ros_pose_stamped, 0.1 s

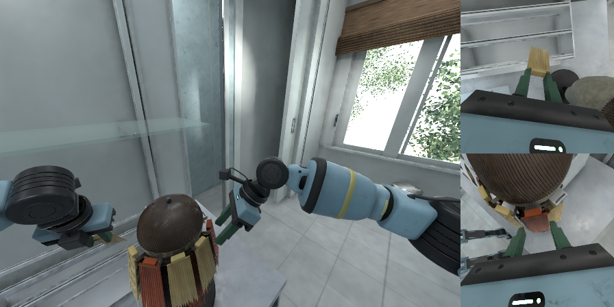R 525 -4 271, -1 60 -80, 100 1 0, 50. L 527 304 263, 39 12 -91, 29 -96 0, 27. Base. Camera 211 -7 601, 94 -7 -34, -7 -100 0
right_pose: {position: {x: 0.5248, y: -0.0040, z: 0.2713}, orientation: {x: -0.667, y: -0.673, z: -0.223, w: 0.227}}
right_gripper: {position: 0.0496}
left_pose: {position: {x: 0.5268, y: 0.3042, z: 0.2625}, orientation: {x: -0.968, y: -0.142, z: -0.205, w: 0.032}}
left_gripper: {position: 0.0268}
base: {forward: 0.0000, left: 0.0000, turn_left: 0.000}

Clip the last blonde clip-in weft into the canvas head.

right_pose: {position: {x: 0.5172, y: -0.0164, z: 0.2893}, orientation: {x: -0.651, y: -0.691, z: -0.214, w: 0.230}}
left_pose: {position: {x: 0.4984, y: 0.3040, z: 0.2855}, orientation: {x: -0.975, y: -0.066, z: -0.211, w: 0.015}}
left_gripper: {position: 0.0148}
base: {forward: 0.0000, left: -0.0001, turn_left: 0.000}
